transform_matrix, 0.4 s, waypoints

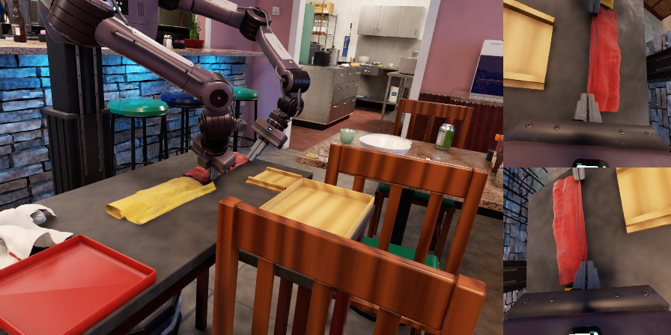R 433 20 25, -35 46 -81, 92 0 -40, 2. L 432 228 25, -35 -47 -81, -92 0 39, 2. Base. Camera 987 -743 379, -47 82 -33, 85 52 8
right matrix: 0.184 0.918 -0.352 0.433 0.887 -0.001 0.461 0.020 0.423 -0.397 -0.814 0.025; gripper: 0.002
left matrix: 0.189 -0.919 -0.346 0.432 -0.883 -0.005 -0.470 0.228 0.430 0.394 -0.812 0.025; gripper: 0.002
base: 0.000 0.000 0.000

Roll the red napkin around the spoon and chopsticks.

right matrix: 0.159 0.938 -0.306 0.439 0.889 -0.002 0.458 0.021 0.429 -0.345 -0.835 0.022; gripper: 0.003
left matrix: 0.166 -0.939 -0.301 0.440 -0.882 -0.005 -0.471 0.227 0.440 0.344 -0.829 0.023
